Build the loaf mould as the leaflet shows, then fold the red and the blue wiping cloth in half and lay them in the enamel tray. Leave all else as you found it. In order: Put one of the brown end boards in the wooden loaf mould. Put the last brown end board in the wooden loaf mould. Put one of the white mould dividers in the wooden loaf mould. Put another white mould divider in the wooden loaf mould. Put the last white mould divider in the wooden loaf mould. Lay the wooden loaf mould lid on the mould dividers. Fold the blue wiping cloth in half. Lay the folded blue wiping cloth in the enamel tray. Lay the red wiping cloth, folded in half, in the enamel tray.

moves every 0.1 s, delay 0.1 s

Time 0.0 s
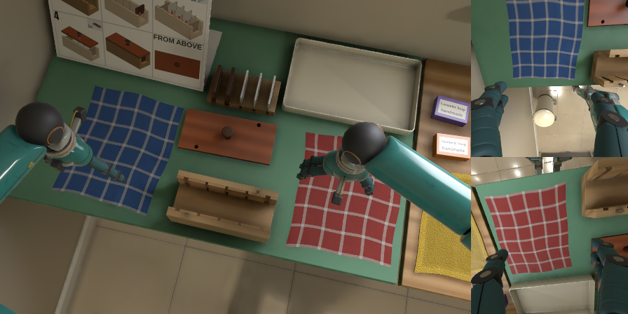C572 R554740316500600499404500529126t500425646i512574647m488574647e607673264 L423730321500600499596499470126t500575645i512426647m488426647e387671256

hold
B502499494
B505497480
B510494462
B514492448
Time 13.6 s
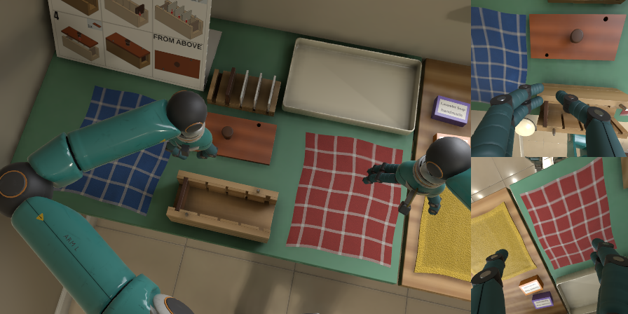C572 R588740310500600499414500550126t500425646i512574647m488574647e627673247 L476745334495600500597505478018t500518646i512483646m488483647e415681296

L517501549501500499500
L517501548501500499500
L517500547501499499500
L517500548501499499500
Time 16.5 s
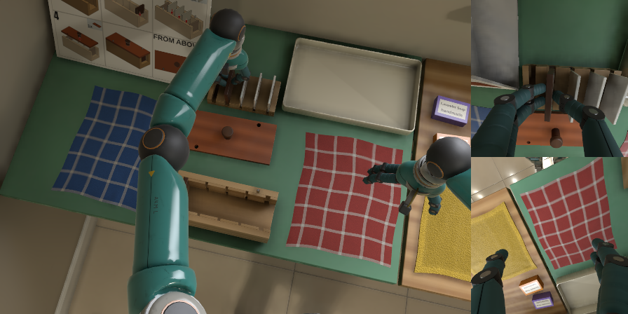C572 R589740310500600499414500550126t500425646i512574647m488574647e628673247 L497765390500600500598500479007t500512646i512487647m488487647e468702321

Lt500493496i500504498m500505497
Lt500487493i500509496m500510495
Lt500483492i500512495m500513495
hold
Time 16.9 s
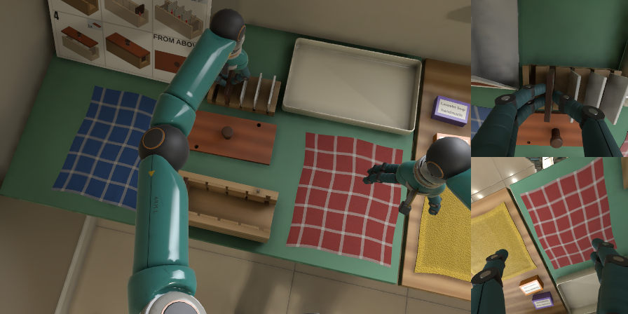C572 R589740310500600499414500550126t500425646i512574647m488574647e628673247 L497765390500600500598500479005t500511645i512488646m488488646e468702321

hold
L500487500
L500474500
L500462500
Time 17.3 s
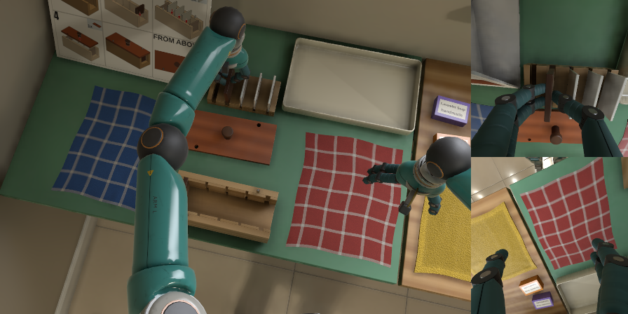C572 R589740310500600499414500550126t500425646i512574647m488574647e628673247 L497762390500600500598500479004t500510645i512488646m488488646e468701321

L501458498
L503455489
L506459477499500500500e479493498
L508473463
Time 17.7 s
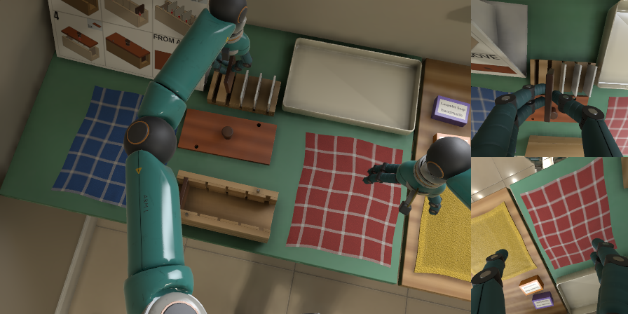C572 R589740310500600499414500550126t500425646i512574647m488574647e628673247 L498743387500600500598500479004t500510645i512488646m488488646e463694322

L511487454498500501500e469502492
L512495449e470496491
L513499448498500501500e473491492
L513500447497500500500e479492493
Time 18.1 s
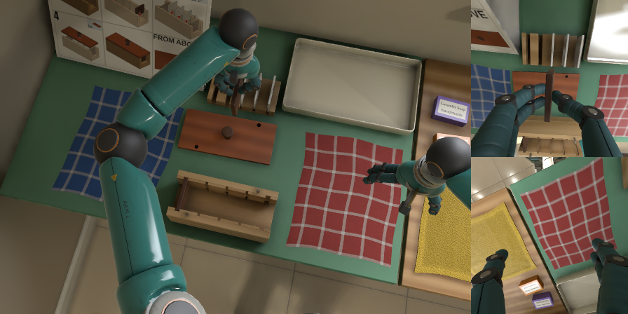C572 R589740310500600499414500550126t500425646i512574647m488574647e628673247 L502737367499600499598501479004t500510645i512488646m488488646e450693319

L513502447
L513499448498500500500
L513501447497500501500e492493497
L513500448e495491499
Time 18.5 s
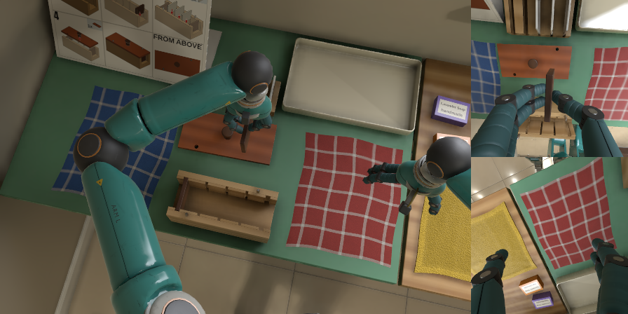C572 R589740310500600499414500550126t500425646i512574647m488574647e628673247 L508738344498600497598502479004t500510645i512488646m488488646e442691316

L514499448498500500500e499497500
L513500448497500500500e503503501
L513500449e506504502
L513504450498500501500
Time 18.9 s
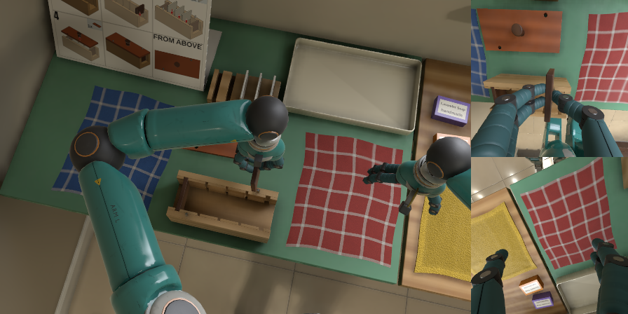C572 R589740310500600499414500550126t500425646i512574647m488574647e628673247 L513737324497600495598502479004t500510645i512488646m488488646e442689316

L512508455498500501500
L508514471
L504518487
L501513496
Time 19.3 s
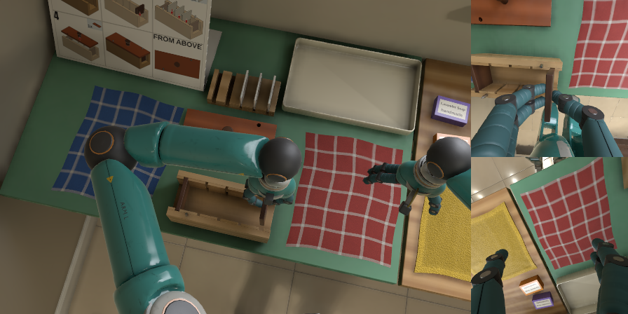C572 R589740310500600499414500550126t500425646i512574647m488574647e628673247 L517740306496600493598503479004t500510645i512488646m488488646e446693317

L500505500
hold
L500500500
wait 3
L500501499499500501500
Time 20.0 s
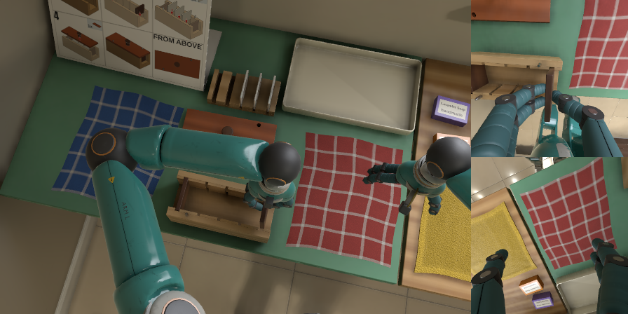C572 R589740310500600499414500550126t500425646i512574647m488574647e628673247 L518744305496600492598502479004t500510645i512488646m488488646e446695317

L501502498499501503500e506497503
L501503498499502504500t500486494i500512495e510495504
L501503498499502504500
L501503499499501503500e507497503
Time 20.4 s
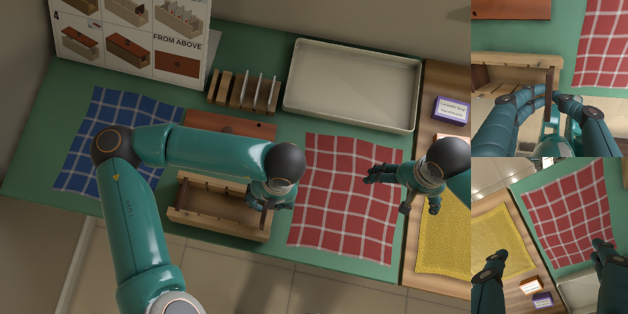C572 R589740310500600499414500550126t500425646i512574647m488574647e628673247 L518745304491599491597506477005t500510645i512488646m488489646e448694318

L501503500e504497502
L500504500
L499505500
L500504501
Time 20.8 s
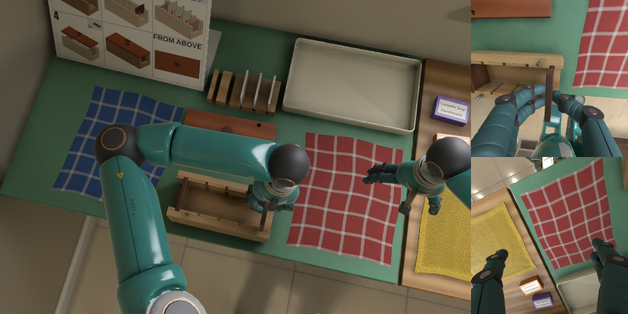C572 R589740310500600499414500550126t500425646i512574647m488574647e628673247 L518747304489599491597508476005t500510645i512489646m488489646e450694319

L501503502
L501503501501500500500
L500503499502500500500
L499504498503500499500
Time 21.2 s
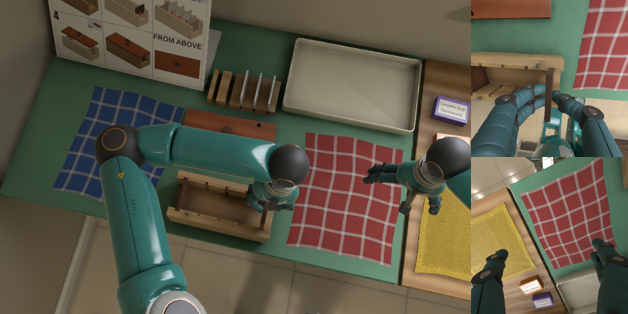C572 R589740310500600499414500550126t500425646i512574647m488574647e628673247 L518748304489599492597508476005t500510645i512489646m488489646e450695319

L499505498504500499500
L499506497504500499500
L499499499500500500500
L499497499
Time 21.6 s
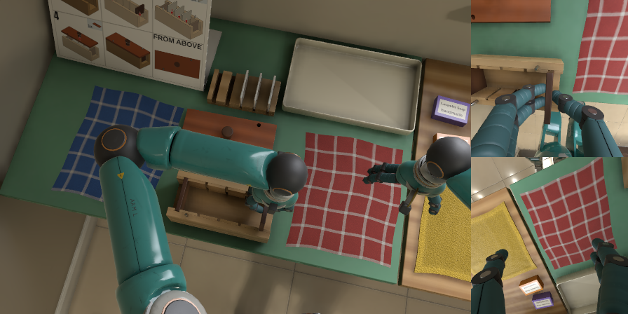C572 R589740310500600499414500550126t500425646i512574647m488574647e628673247 L518749304491600497597508477004t500510645i512488646m488489646e450695318

hold
hold
hold
hold
L499494499503499499500
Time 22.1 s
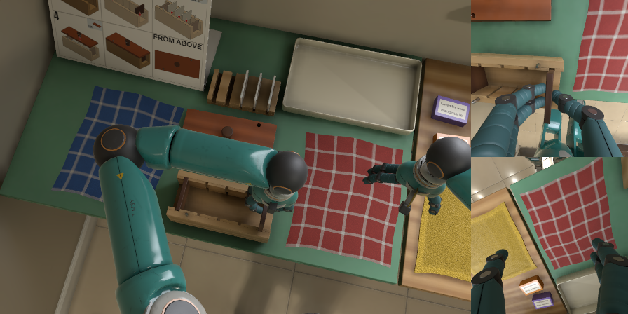C572 R589740310500600499414500550126t500425646i512574647m488574647e628673247 L518749304491599495597508477004t500510645i512488646m488488647e450695318

L499490498505499498500
L500489499505500498500
L501492499504500499500
hold
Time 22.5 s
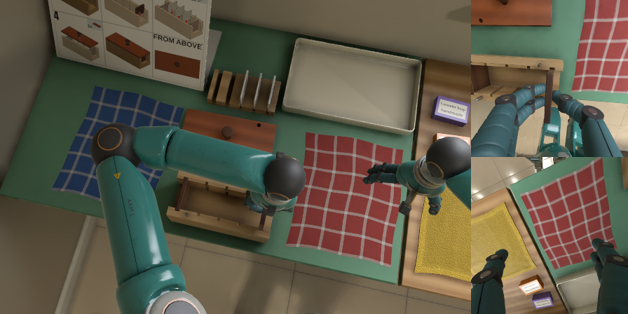C572 R589740310500600499414500550126t500425646i512574647m488574647e628673247 L518745304493600501597507478004t500510645i512488646m488488647e449693318

L500499500
hold
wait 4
L500501500499500499500
L501503501498500499500
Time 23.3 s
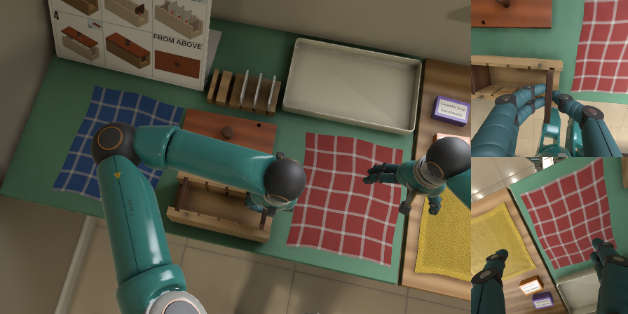C572 R589740310500600499414500550126t500425646i512574647m488574647e628673247 L518744304493600502597507478004t500510645i512488646m488488647e449693319

L501505502497500499500
L500506501
L500505501
L500504501
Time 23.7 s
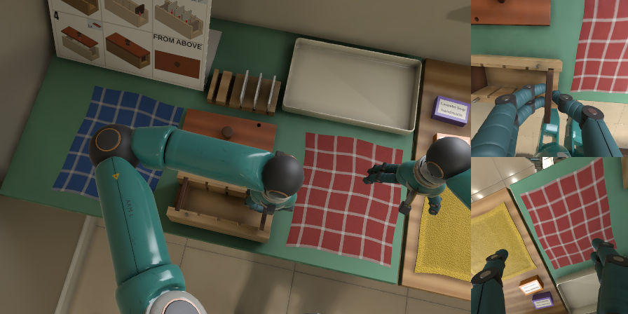C572 R589740310500600499414500550126t500425646i512574647m488574647e628673247 L518746304494600499597505478004t500510645i512488646m488488647e448693318

L501503502
L500503501501500499500
L500503499503500499500
L500504498504500499500
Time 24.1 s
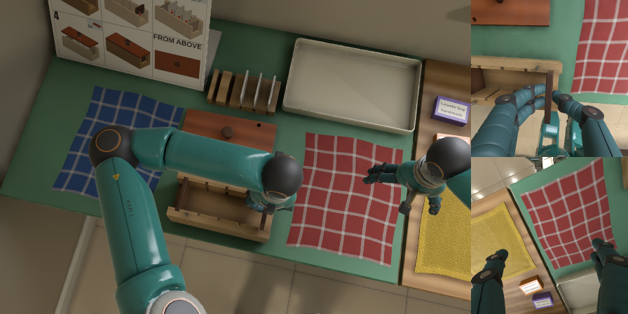C572 R589740310500600499414500550126t500425646i512574647m488574647e628673247 L518748305495600500597505478004t500510645i512488646m488488647e448694318

L500505498504500499500
L500505497503500499500
L500505498503500500500
L500505499502500500500
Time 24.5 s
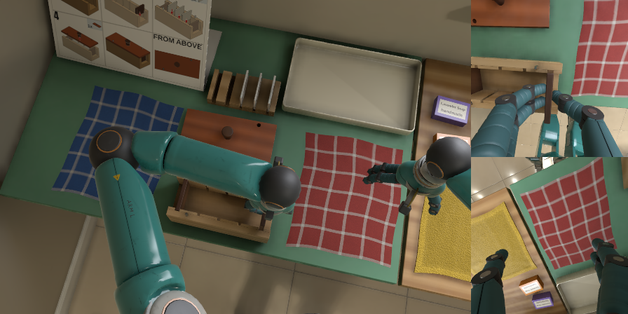C572 R589740310500600499414500550126t500425646i512574647m488574647e628673247 L518750304496600506598505478004t500510645i512489646m488488647e448695318

hold
hold
hold
L500510500
L500521500
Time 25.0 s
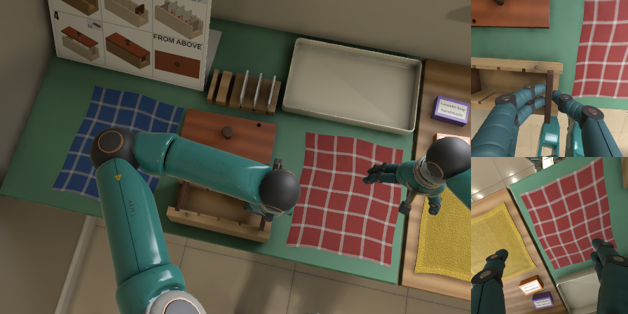C572 R589740310500600499414500550126t500425646i512574647m488574647e628673247 L518751304496600507598505478004t500510645i512489646m488488647e448696318

L500524500
L500521500
L500512500
L500504500
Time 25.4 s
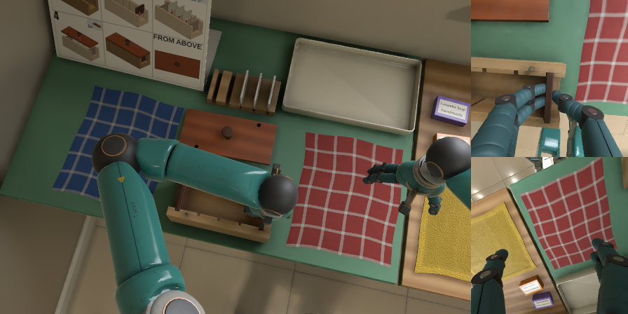C572 R589740310500600499414500550126t500425646i512574647m488574647e628673247 L518760303496600507598505478004t500510645i512489646m488488647e447701316

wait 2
Lt500493497i500506497m500507497
Lt500499500i500501500m500501500
Lt500502500i500499500m500498500
Lt500503500i500497500m500497500
Lt500504500i500496500m500496500
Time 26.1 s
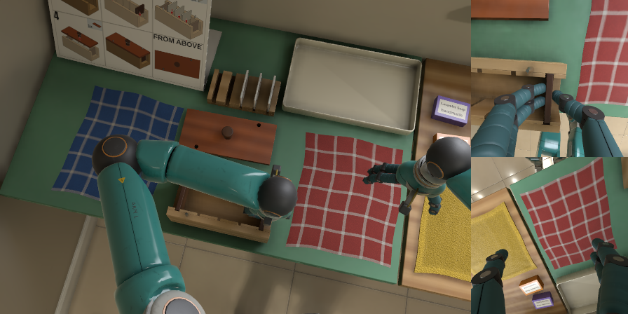C572 R589740310500600499414500550126t500425646i512574647m488574647e628673247 L518761303496600507598505478008t500512646i512487646m488487647e447702316

Lt500506500i500495500m500495500
Li500497500m500497500
hold
hold
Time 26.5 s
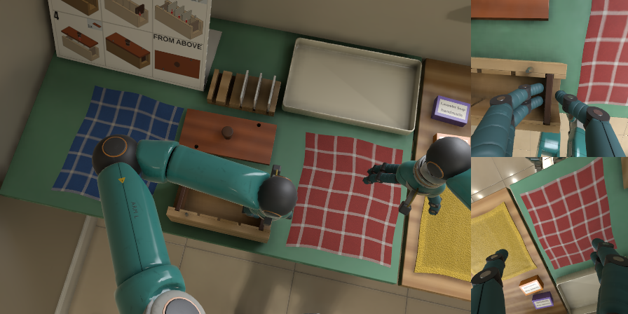C572 R589740310500600499414500550126t500425646i512574647m488574647e628673247 L518761303496600507598505479018t500518646i512483646m488482647e447702316

hold
L500493500
L500479500
L499468507t500498499m500502499
L497465519t500493497i500504499m500506498
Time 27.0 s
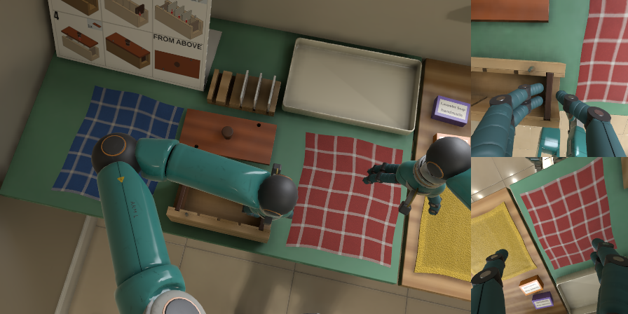C572 R589740310500600499414500550126t500425646i512574647m488574647e628673247 L518757303496600507598505478019t500519646i512483646m488482647e447700317

L495473533499500500500t500498499i500501500m500502499
L493487545498500499500t500494498i500504499m500504499
L492498552t500490496i500508497m500508497
L492501554499499499500t500487494i500510496m500510496
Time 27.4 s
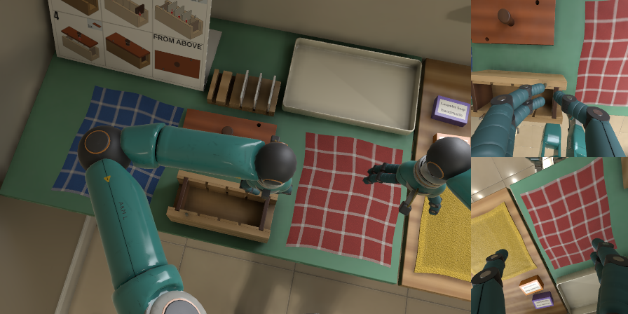C572 R589740310500600499414500550126t500425646i512574647m488574647e628673247 L516746317497600506598504478012t500514644i512485646m488486646e443691316

L492500553t500503502i500499501m500498501
L492500553499500500500t500509505i500495503m500494503
L492500553499500500500t500510505
L492500553499500499500
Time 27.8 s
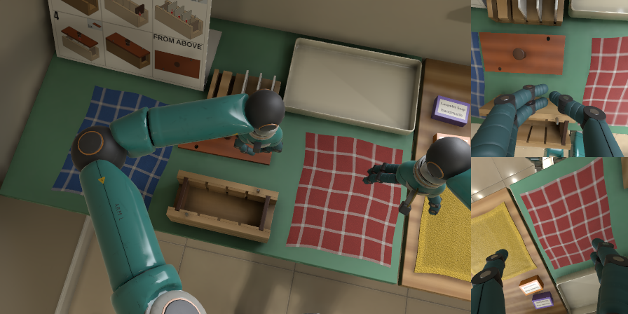C572 R589740310500600499414500550126t500425646i512574647m488574647e628673247 L513746340498600503598503479005t500511644i512488645m488489645e442690316

L493500553
L493501553500500499500
L493501553499500499500
L492501553
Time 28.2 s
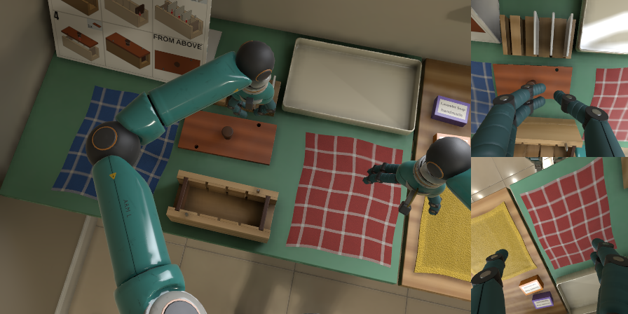C572 R589740310500600499414500550126t500425646i512574647m488574647e628673247 L509746363499600501598501479012t500515645i512486646m488486646e449691319

L493508549500500500500
L495521542500500500500
L497528530
L498527515
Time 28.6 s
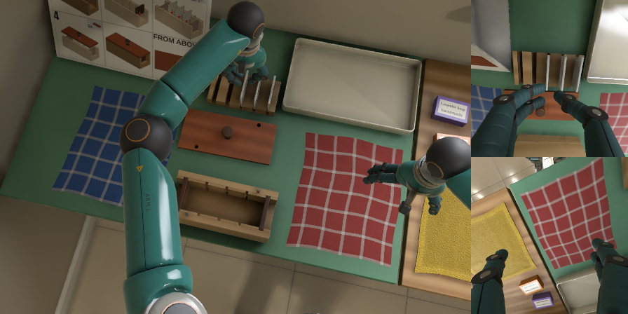C572 R589740310500600499414500550126t500425646i512574647m488574647e628673247 L506751384501600499598499479012t500515645i512486646m488486646e464692322

L500519505
L500510501
hold
hold
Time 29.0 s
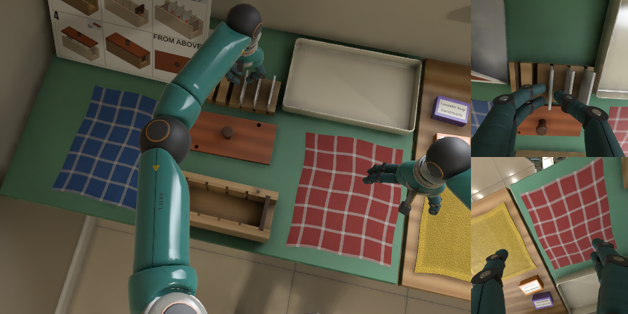C572 R588740310500600499414500550126t500425646i512574647m488574647e628673247 L505759388500600500598500479012t500515645i512486646m488486646e469695323

hold
R500500500
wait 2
L500507500
L500513500
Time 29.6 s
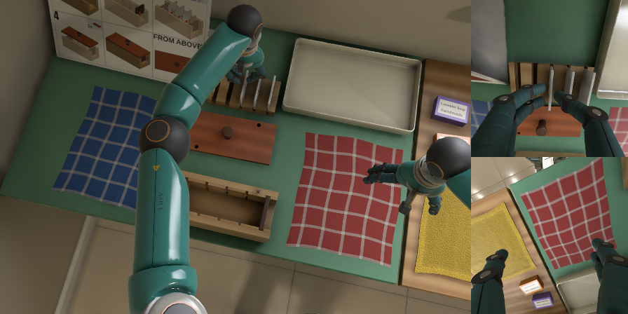C572 R589740310500600499414500550126t500425646i512574647m488574647e628673247 L506759388500600500598500479012t500515645i512486646m488486646e469696323

L500515500499501500500
L500512501
L501507500
L500503500
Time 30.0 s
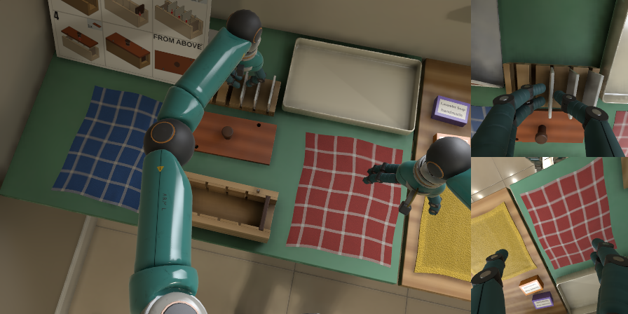C572 R589740310500600499414500550126t500425646i512574647m488574647e628673247 L506764388500600499598499479012t500515645i512486646m488486646e471698322

hold
Lt500496500i500504500m500503500
Lt500495500m500504500
Lt500495500i500505500
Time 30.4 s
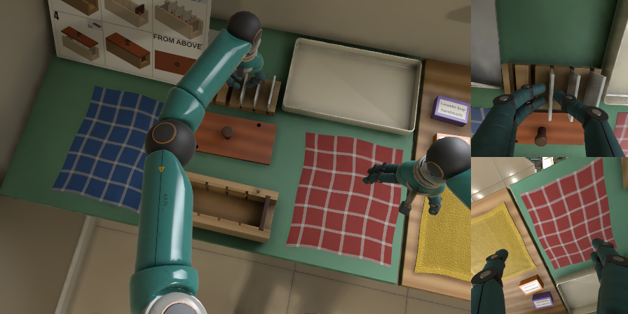C572 R589740310500600499414500550126t500425646i512574647m488574647e628673247 L505765388500600499598500478011t500514645i512487646m488487646e472698322

Lt500495500i500505500m500504500
Lt500495500i500505500m500504500
Lt500500499i500500499m500502500
Lt500494497i500505498m500504498
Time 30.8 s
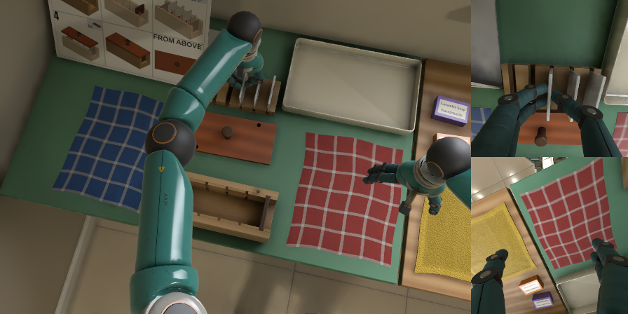C572 R589740310500600499414500550126t500425646i512574647m488574647e628673247 L506765388500600499598500478002t500510646i512491647m488490647e471698322

L500500500t500488494i500509496m500508496
Lt500483492i500513495m500511495
hold
Lm500511495
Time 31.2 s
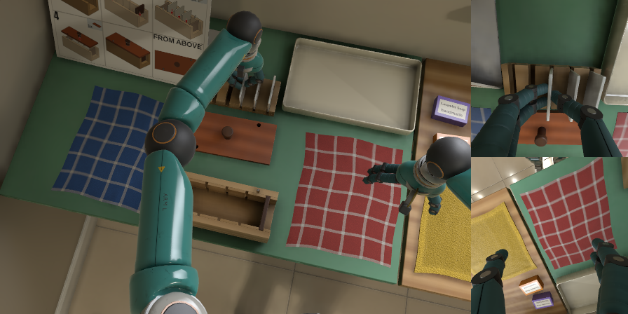C572 R589740310500600499414500550126t500425646i512574647m488574647e628673247 L506765388500600499598500478000t500509645i512492646m488491646e471698322

hold
Li500512494
L500498500
L500487500
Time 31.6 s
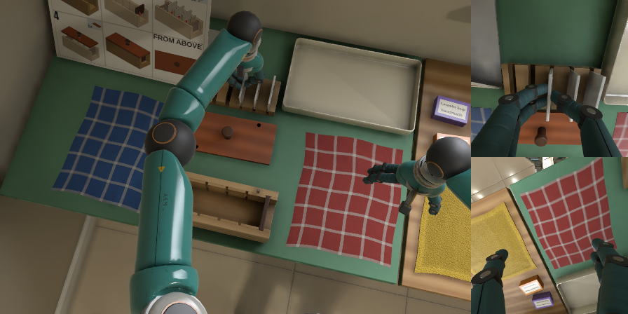C572 R589740310500600499414500550126t500425646i512574647m488574647e628673247 L506765388500600499598500478000t500508645i512492646m488491646e471698322

L500474500
L500462499
L499456497
L496455487
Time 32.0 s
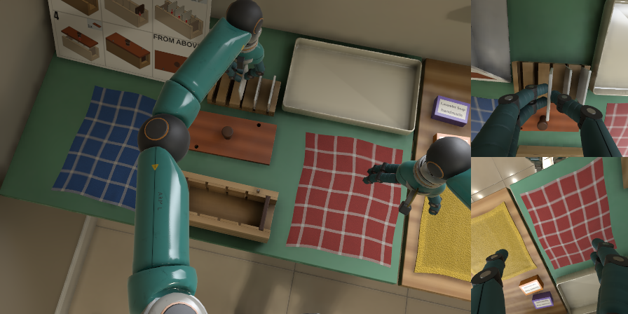C572 R589740310500600499414500550126t500425646i512574647m488574647e628673247 L506752388500600499598500478000t500508645i512492646m488491646e469694323

L492460475
L486475462499500501500
L484488452498500501500
L483497447497500501500
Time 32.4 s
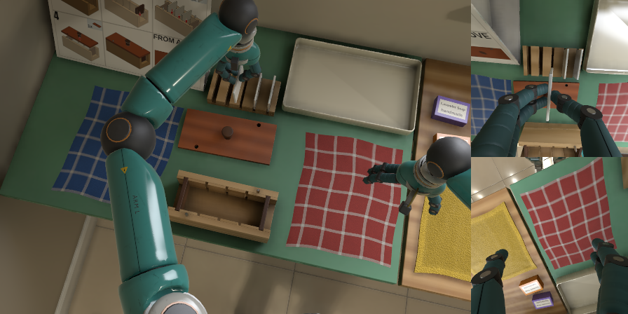C572 R589740310500600499414500550126t500425646i512574647m488574647e628673247 L501738375499600499598500478000t500508645i512492646m488491646e455687321

L483499447497500501500
L483500447
L483500447497500500500
L483500447497500501500
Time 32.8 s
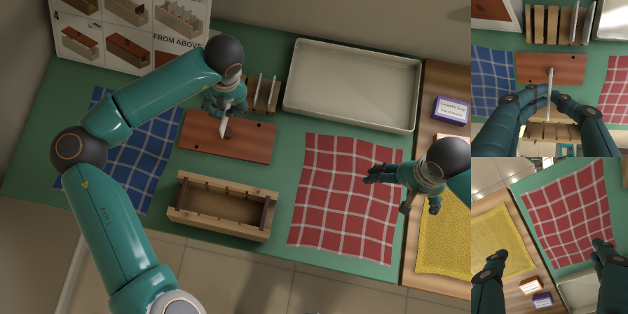C572 R589740310500600499414500550126t500425646i512574647m488574647e628673247 L494737352498600497598501478000t500508645i512492646m488491646e436683313

L484500447497501501500
L484500447
L483501448497500501500
L484503449
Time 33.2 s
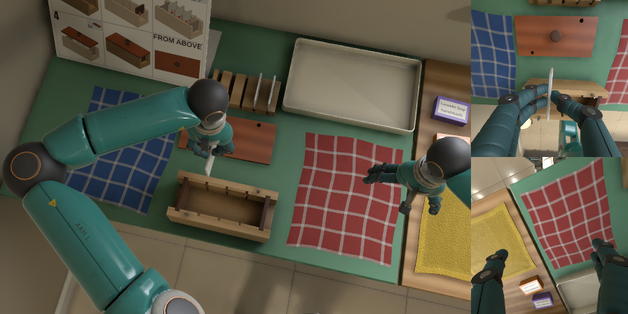C572 R589740310500600499414500550126t500425646i512574647m488574647e628673247 L487737329496600495597502477000t500508645i512492646m488491646e422674302

L486507453498500500500
L490514469498500500500
L495519487
L499514496
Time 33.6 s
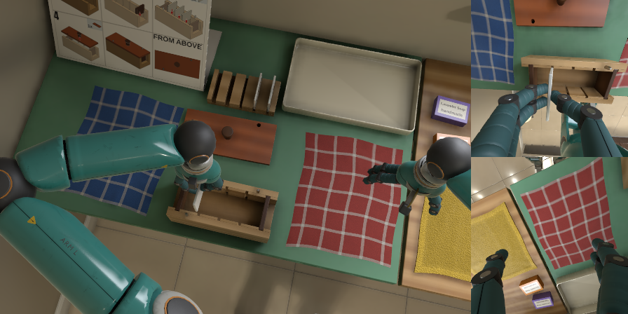C572 R589740310500600499414500550126t500425646i512574647m488574647e628673247 L481741313496600492597503478000t500508645i512492646m488491646e416663293

hold
L500500500
hold
L500500501
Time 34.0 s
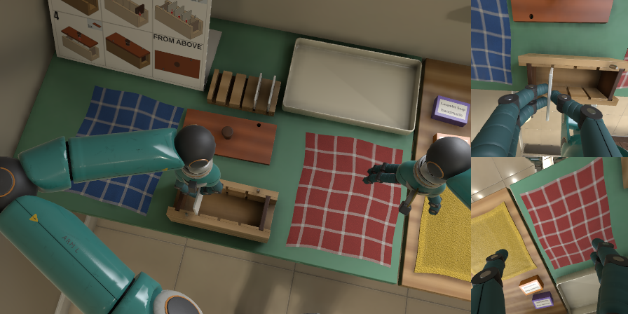C572 R589740310500600499414500550126t500425646i512574647m488574647e628673247 L481744312496600492597502478000t500508645i512492646m488491646e416664293

hold
hold
L500500500
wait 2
L501501500500500501500
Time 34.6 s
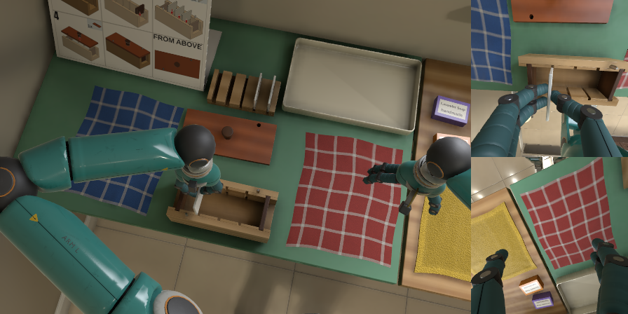C572 R589740310500600499414500550126t500425646i512574647m488574647e628673247 L481744312496600492597502478000t500508645i512492646m488491646e416665293

L502503500500500502500
L503505500500500503500
L502506500500500503500
L501505500
